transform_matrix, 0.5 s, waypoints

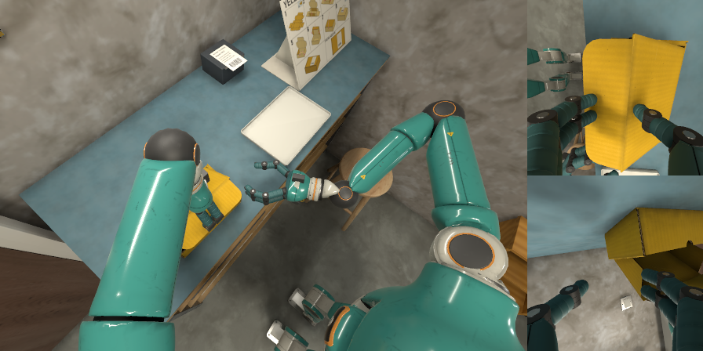R 523 -160 947, 89 40 -20, -38 92 12, 66, tips 0 -43 146, 12 41 147, -12 41 147. L 551 10 1007, -7 2 -100, 100 -5 -7, 45, tips 0 32 145, 12 -30 147, -12 -31 146. Base. Camera 385 80 1552, 19 -39 -90, -78 -62 11
right matrix: -0.236 -0.382 0.893 0.523 0.034 0.916 0.400 -0.160 -0.971 0.125 -0.203 0.947; gripper: 0.066; thumb: 0.000 -0.043 0.146; index: 0.012 0.041 0.147; middle: -0.012 0.041 0.147
left matrix: 0.052 0.996 -0.069 0.551 0.998 -0.051 0.024 0.010 0.020 -0.070 -0.997 1.007; gripper: 0.045; thumb: 0.000 0.032 0.145; index: 0.012 -0.030 0.147; middle: -0.012 -0.031 0.146
base: 0.000 0.000 0.000

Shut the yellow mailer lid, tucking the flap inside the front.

right matrix: -0.469 -0.449 0.760 0.533 -0.203 0.893 0.402 -0.173 -0.859 0.035 -0.510 0.950; gripper: 0.126; thumb: 0.000 -0.090 0.135; index: 0.012 0.091 0.135; middle: -0.012 0.091 0.135
left matrix: 0.052 0.996 -0.068 0.551 0.998 -0.051 0.025 0.010 0.021 -0.069 -0.997 1.007; thumb: 0.000 0.031 0.145; middle: -0.012 -0.030 0.146
base: 0.000 0.000 0.001
